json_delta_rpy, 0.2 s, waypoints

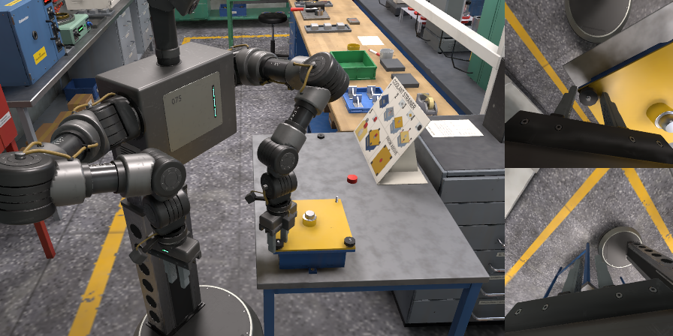R 379 -336 1072, 0 1 -100, -99 -16 0, 23. L 419 -5 959, 0 0 -100, 5 100 0, 44. Base. Camera 957 -778 1814, -53 66 -54, 79 61 -3

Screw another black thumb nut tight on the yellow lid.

{"right": {"position": {"x": 0.1, "y": 0.6, "z": 0.0}, "rotation": {"roll": 0.1, "pitch": 0.0, "yaw": 0.0}}, "left": {"position": {"x": 0.6, "y": -0.3, "z": 40.3}, "rotation": {"roll": 0.0, "pitch": 0.1, "yaw": 0.2}}}
